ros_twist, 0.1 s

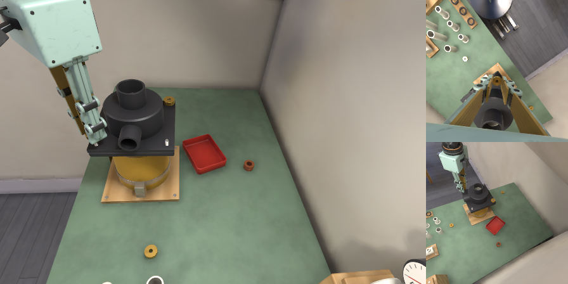R 631 -407 246, 2 -2 -100, 72 69 0, 26. Camera 250 -584 581, 70 -14 -70, -10 -99 9

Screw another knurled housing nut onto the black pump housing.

twist: {linear: {x: -0.004, y: 0.002, z: -0.049}, angular: {x: 0.00, y: 0.00, z: 0.00}}
gripper: {position: 0.000}
